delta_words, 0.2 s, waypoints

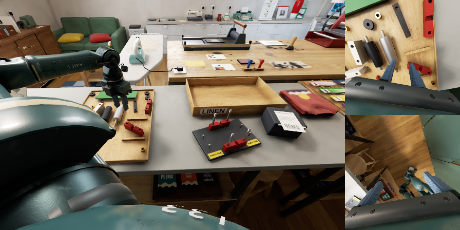R 463 235 -105, -1 100 -1, -16 -1 -99, 110. L -220 392 493, -1 100 -1, 89 1 -45, 37. Base. Head 41 42. Camera 1328, 0 67 74, 100 0 0

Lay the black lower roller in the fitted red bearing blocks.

R right 0 L left 53 down 11 away 18 ccw 16 B500500500
